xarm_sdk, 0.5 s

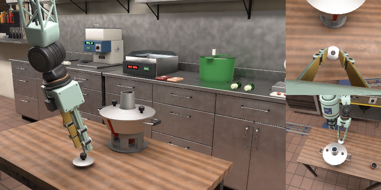R 631 319 87, 31 -5 -95, -16 -99 0, 50. Camera 15 -427 494, 77 59 -23, 61 -79 1
arm.set_servo_cartesian([631.0, 319.1, 86.8, 180.0, -18.5, -9.5])
arm.set_gripper_position(241)

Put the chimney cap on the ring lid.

arm.set_servo_cartesian([632.3, 318.9, 54.1, 180.0, -18.4, -9.4])
arm.set_gripper_position(193)
